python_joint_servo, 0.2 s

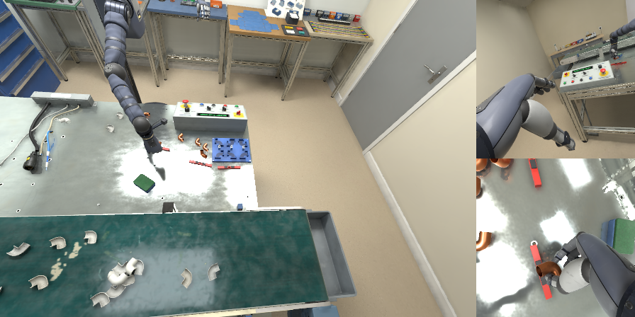R joints -10 64 26 35 68 -74 5, 221 -760 61, -15 54 -83, 38 -74 -56, 9, tips 15 29 124, 16 62 125, 7 44 68, -10 41 60, -21 40 54. L joints 41 57 -31 92 127 -71 -48, 501 220 329, -10 -57 -82, -37 78 -50, 96, tips 15 12 123, 21 -106 124, 4 -106 125, -13 -107 122, -28 -104 102. Torso joints 760. Base. Camera 468 -1481 1011, 18 53 -83, 98 -13 13
right.servo_j([-0.174, 1.114, 0.458, 0.610, 1.193, -1.285, 0.091])
right.gripper.move(0.009)
right.move_thumb(0.015, 0.029, 0.124)
right.move_index(0.016, 0.062, 0.125)
right.move_middle(0.007, 0.044, 0.068)
right.move_ring(-0.010, 0.041, 0.060)
right.move_little(-0.021, 0.040, 0.054)
left.servo_j([0.709, 0.997, -0.542, 1.608, 2.223, -1.237, -0.838])
left.gripper.move(0.096)
left.move_thumb(0.015, 0.012, 0.123)
left.move_index(0.021, -0.106, 0.124)
left.move_middle(0.004, -0.106, 0.125)
left.move_ring(-0.013, -0.107, 0.122)
left.move_little(-0.028, -0.104, 0.102)
torso.move(0.760)
base.move(0.000, 0.000, 0.000)

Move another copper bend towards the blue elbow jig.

right.servo_j([0.043, 1.113, 0.221, 0.661, 1.006, -1.309, 0.472])
right.gripper.move(0.000)
right.move_thumb(0.015, 0.034, 0.123)
right.move_index(0.016, 0.057, 0.124)
right.move_middle(0.007, 0.044, 0.067)
right.move_ring(-0.010, 0.042, 0.060)
left.servo_j([0.707, 0.998, -0.540, 1.608, 2.226, -1.237, -0.840])
